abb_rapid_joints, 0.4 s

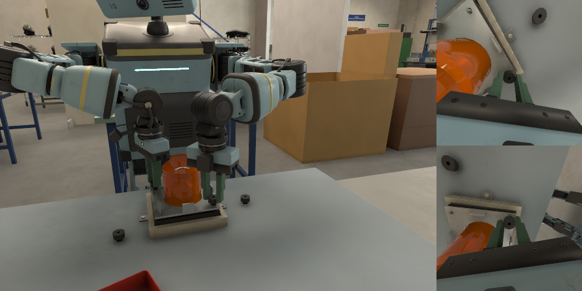R joints 118 24 -108 114 90 -73 159, 393 -65 76, 0 0 -100, -94 -35 0, 24. L joints 108 18 -96 84 -91 83 -157, 522 62 75, 0 0 -100, 68 73 0, 25. Torso joints 460. Base. Camera 1122 -93 404, -91 26 -31, 27 96 -1
T_ROB_R: MoveAbsJ [117.6,23.7,-108.1,114.2,90.3,-73.5,159.2], vmax, fine, tool0;
T_ROB_R: g_MoveTo 24.1;
T_ROB_L: MoveAbsJ [107.7,18.4,-96.4,84.0,-91.2,82.6,-157.3], vmax, fine, tool0;
T_ROB_L: g_MoveTo 24.7;
Set_torso [459.5];
Set_base [0.0,0.0,0.0];

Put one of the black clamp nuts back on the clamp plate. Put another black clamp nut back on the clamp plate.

T_ROB_R: MoveAbsJ [117.4,23.7,-108.2,114.2,90.1,-73.4,159.5], vmax, fine, tool0;
T_ROB_R: g_MoveTo 39.1;
T_ROB_L: MoveAbsJ [107.6,18.5,-96.5,84.1,-91.3,82.5,-157.5], vmax, fine, tool0;
T_ROB_L: g_MoveTo 39.7;
